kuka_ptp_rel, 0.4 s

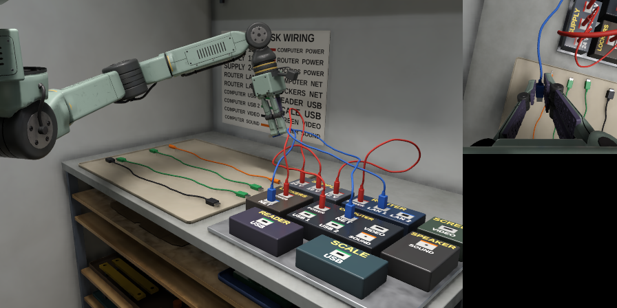R joints -33 96 75 69 79 93 37, 860 -85 951, 8 -29 -96, -97 -25 0, 14. Torso joints 616. Base. Camera 6 -833 1207, 64 71 -28, 74 -67 -1

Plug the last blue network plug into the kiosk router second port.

PTP_REL {A1 -1.40, A2 2.63, A3 -3.88, A4 6.91, A5 1.12, A6 -3.74, A7 -21.47}
GRIP(4.3)
